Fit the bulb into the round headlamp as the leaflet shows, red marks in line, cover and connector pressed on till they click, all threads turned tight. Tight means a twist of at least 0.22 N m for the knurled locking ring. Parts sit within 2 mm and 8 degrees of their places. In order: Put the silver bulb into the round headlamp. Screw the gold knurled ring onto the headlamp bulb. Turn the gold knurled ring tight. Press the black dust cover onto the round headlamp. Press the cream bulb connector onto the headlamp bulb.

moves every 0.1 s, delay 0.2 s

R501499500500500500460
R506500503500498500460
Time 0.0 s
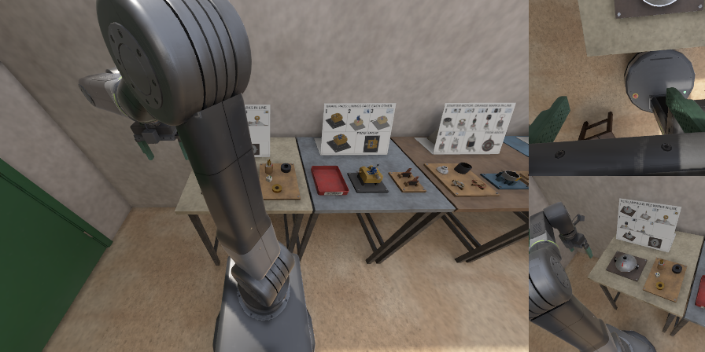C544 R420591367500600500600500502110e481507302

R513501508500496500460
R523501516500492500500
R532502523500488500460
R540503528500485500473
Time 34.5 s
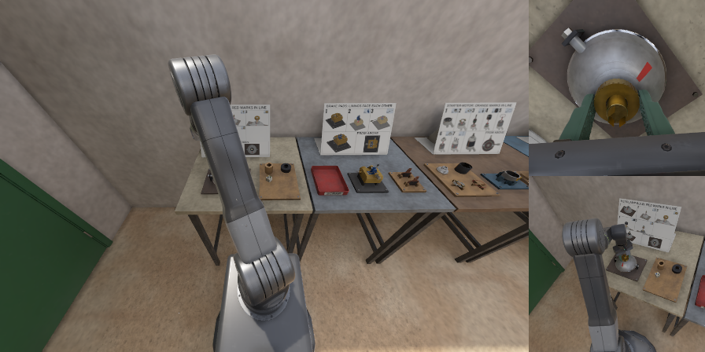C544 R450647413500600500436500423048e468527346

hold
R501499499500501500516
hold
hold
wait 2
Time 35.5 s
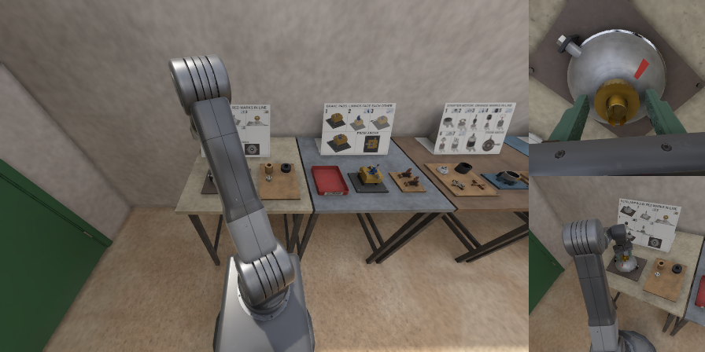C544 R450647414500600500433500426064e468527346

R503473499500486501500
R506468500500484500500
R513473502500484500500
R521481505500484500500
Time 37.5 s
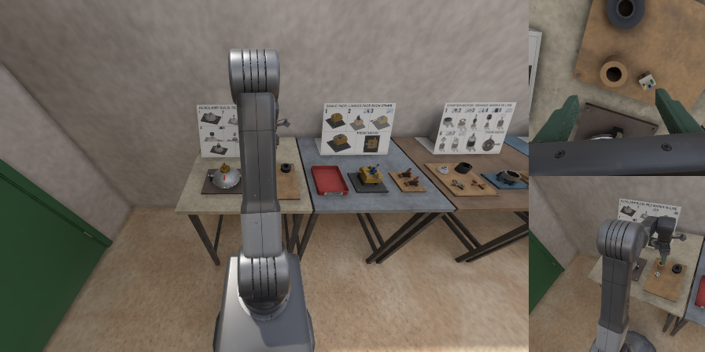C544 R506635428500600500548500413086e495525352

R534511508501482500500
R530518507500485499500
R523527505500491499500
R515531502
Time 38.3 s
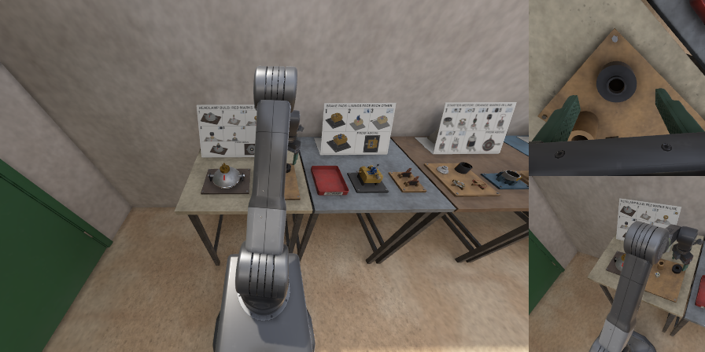C544 R529650434500600500576500436086e506535363

hold
hold
hold
hold
R499499499
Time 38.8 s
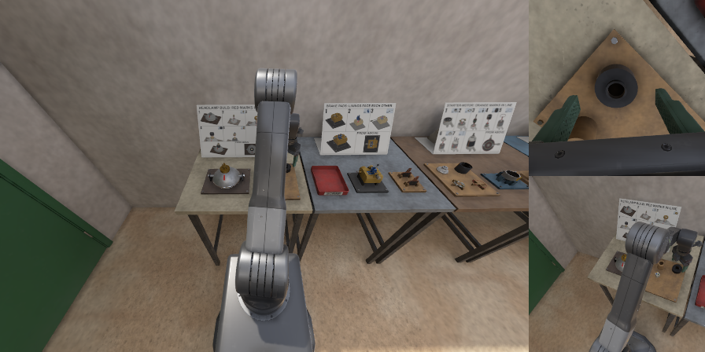C544 R529652434500600500576500436086e506536364

R498499499
hold
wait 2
R500507499
R500515499
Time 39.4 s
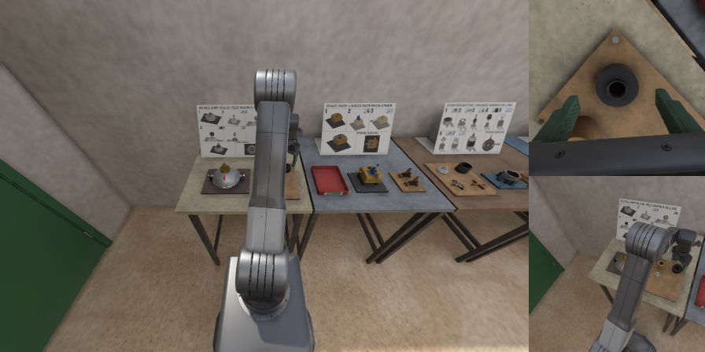C544 R528652434500600500576500436086e506536364

R500522499
R500523499
R500520499
R500513499
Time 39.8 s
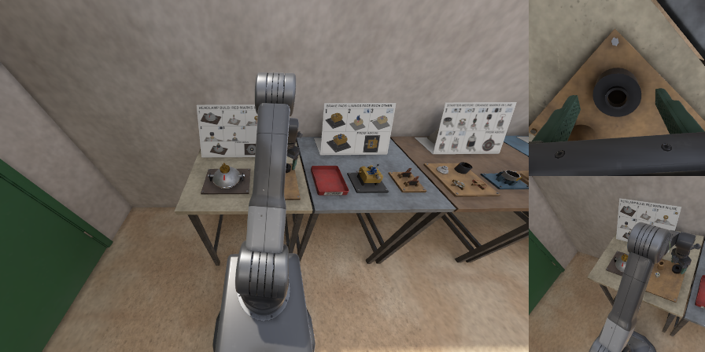C544 R529659434500600499576500436086e506539367

R500506499
hold
hold
R499499499500500500460
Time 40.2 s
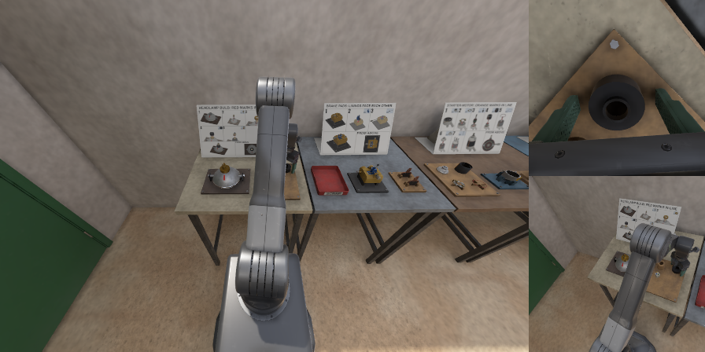C544 R529664434500600500576500436086e507542370

R499499499500500500460
R500499500500500500460
hold
R500500499501500500460
R499500499501500500490
R499498499500500500490
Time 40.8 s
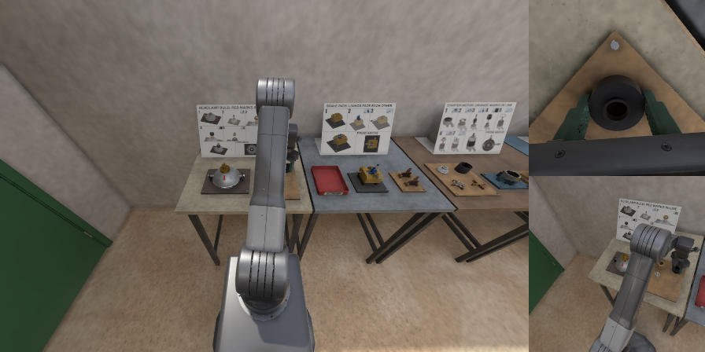C544 R529664434500600500576500436057e507543370

R500491499500498500490
R500482499500495500500
R500470499500490500500
R499461499500485500500
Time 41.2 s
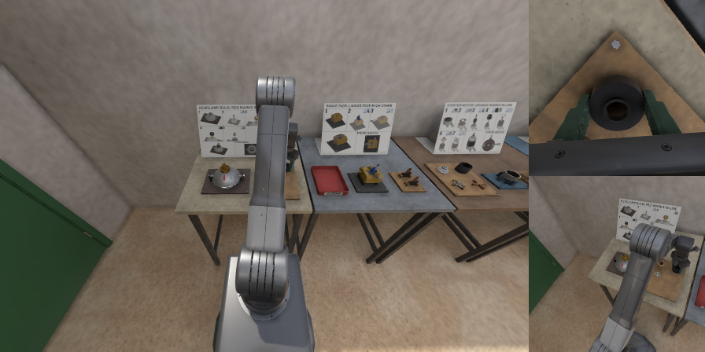C544 R529662434500600500578500437057e506542369

R499456499500482500500
R497457498500481500500
R491460497500482500500
R484464495500483500500
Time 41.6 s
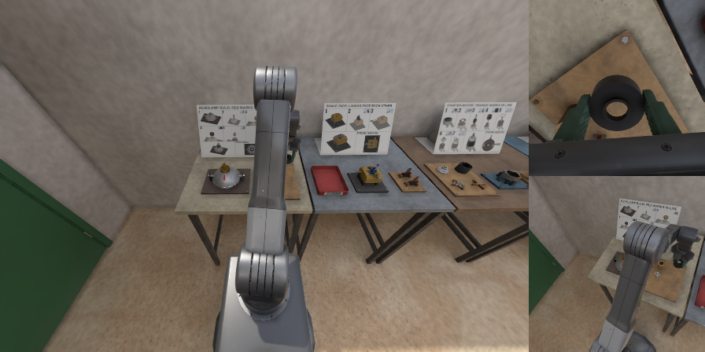C544 R528646434500600500590500456057e506534362

R474472493499483500500
R466481491499482500500
R461490489500481500500
R459495488500481500500
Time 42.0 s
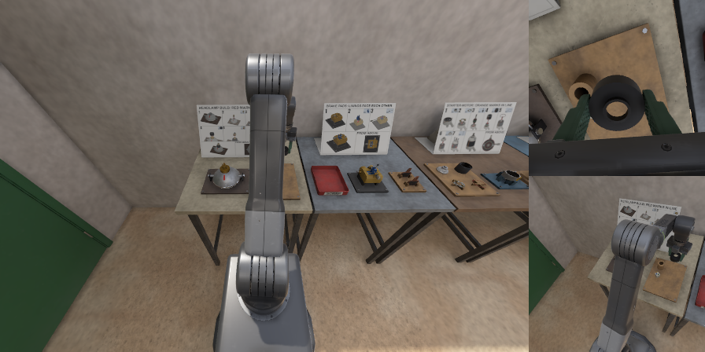C544 R520632432500600500598500481057e502528355

R458498488500482500500
R457499488500482500500
R457499488500481500500
R458499489500481501500
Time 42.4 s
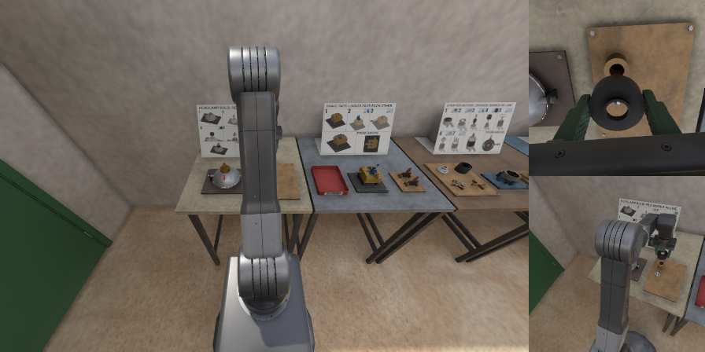C544 R502630427500600500600500509057e494524349

R458500489500481501500
R458499488500481500500
R457499487500482500500
R458499488500482501500
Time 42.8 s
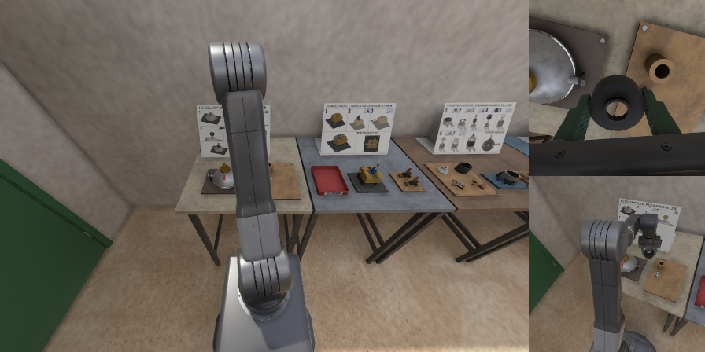C544 R484630423500600500593500537057e487522345

R458500489500481501500
R459500489500481500500
R460499488500482500500
R463499489500484501500
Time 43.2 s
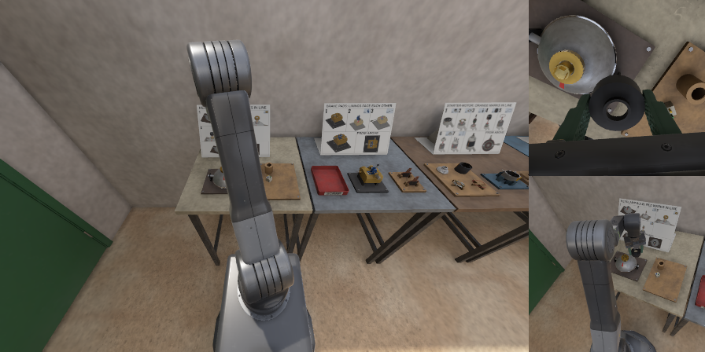C544 R466630418500600500579500561057e479521341

R471501492500487501500
R481504494500491500500
R490506497
R496506498
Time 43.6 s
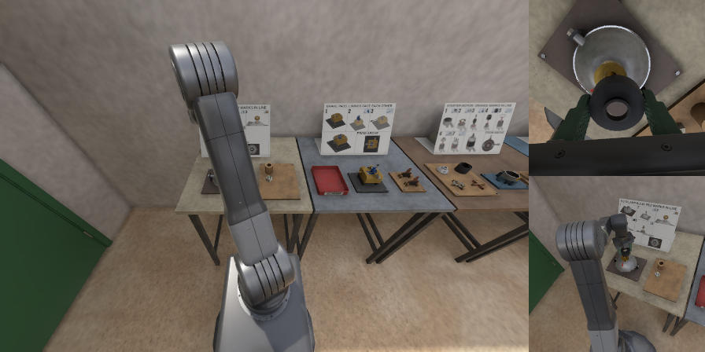C544 R452631414500600500564500577057e473521339

R500504499500500501500
hold
hold
hold
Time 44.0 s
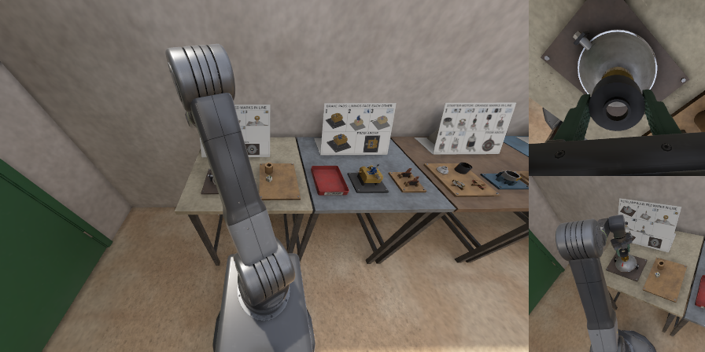C544 R450633414500600500562500579057e471522340

hold
hold
R502499499
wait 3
R500506499
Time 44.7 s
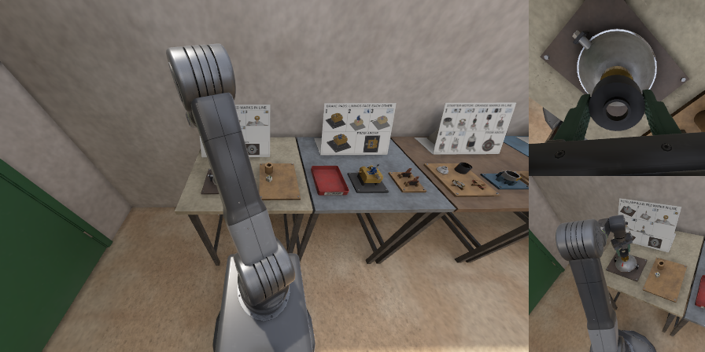C544 R450633414500600500562500578057e471522340

R500513499
R500517499
R500516499
R501514499
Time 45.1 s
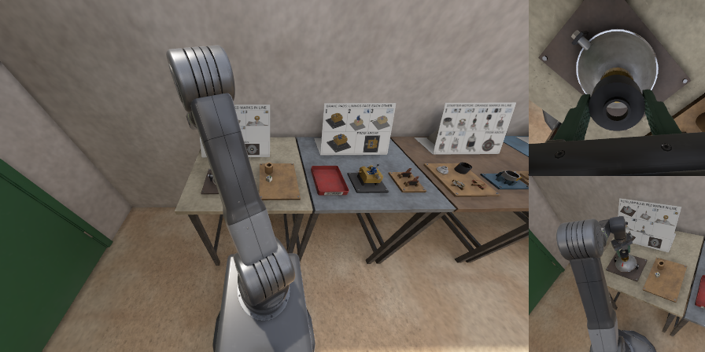C544 R450636414500600500562500578057e471523341

R501512499
R501511499
R501510499
R501510499
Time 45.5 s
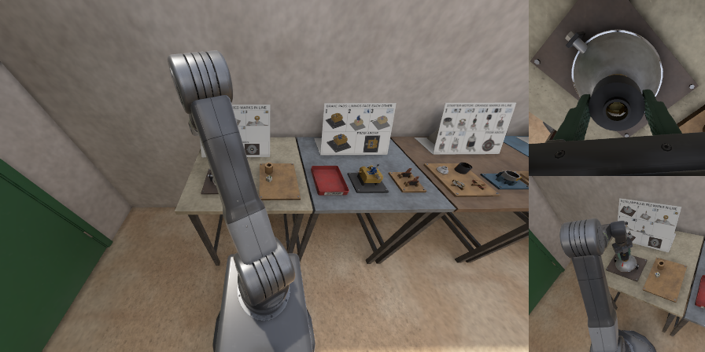C544 R450643414500600500562500578057e469525344

R501509499
R501509499
R501508499
R501511499
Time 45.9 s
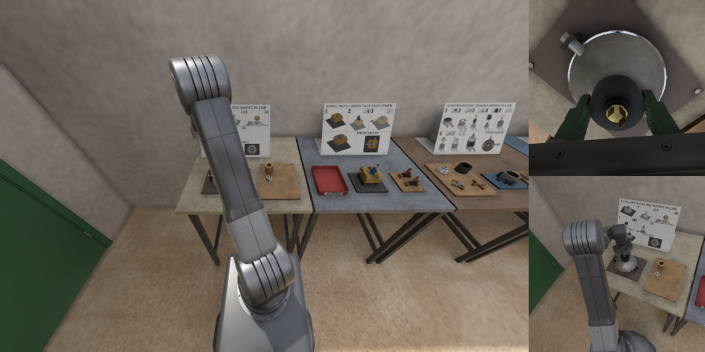C544 R450647414500600500562500578057e468527346

R501513499
R500513499
R500512499
R501508499
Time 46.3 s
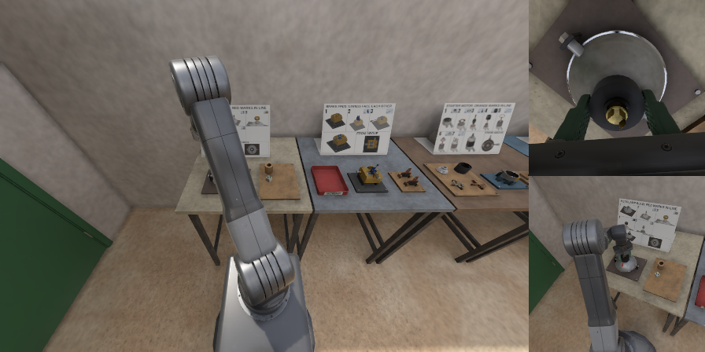C544 R450648414500600500562500579057e467528348

R501503499
R501499499
R501497499
R501496499
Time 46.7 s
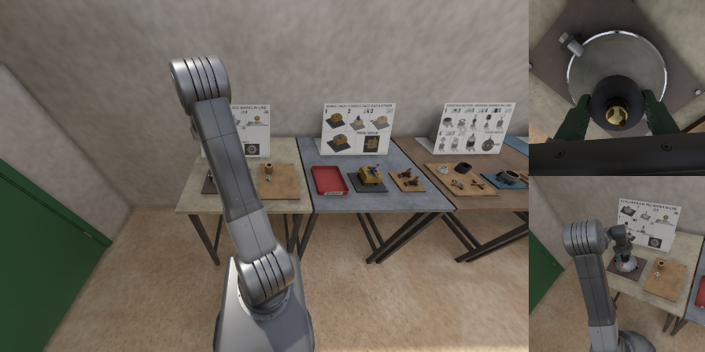C544 R450648414500600500562500579057e468527347

hold
hold
R500496499500500500516
hold
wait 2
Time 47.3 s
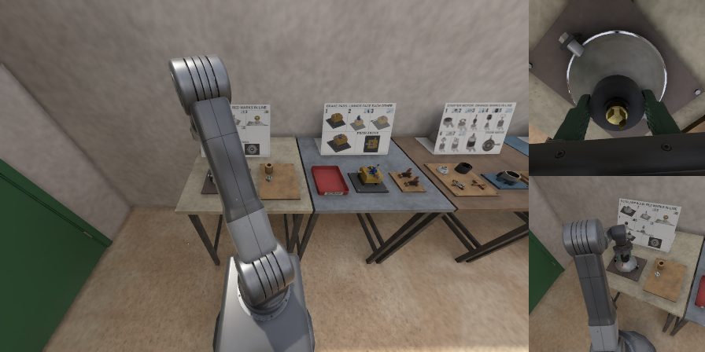C544 R450648413500600500562500579057e468527346

hold
hold
R502497499499497500500
R502488499500492500500
